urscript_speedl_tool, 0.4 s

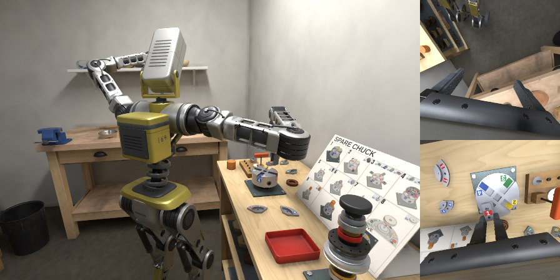R 275 366 892, 0 100 0, -20 0 98, 17. L -327 98 1296, 0 100 0, -87 0 50, 110. Base. Camera 509, -1 28 96, 100 3 0

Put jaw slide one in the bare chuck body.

speedl(in_tool([-0.085, -0.108, 0.078, 0.00, 0.00, 1.76]), a=5) # right
rq_move(255) # right
speedl(in_tool([0.000, 0.000, 0.000, 0.00, 0.00, 0.00]), a=5) # left
rq_move(0) # left
set_base([0.000, 0.000, 0.000])
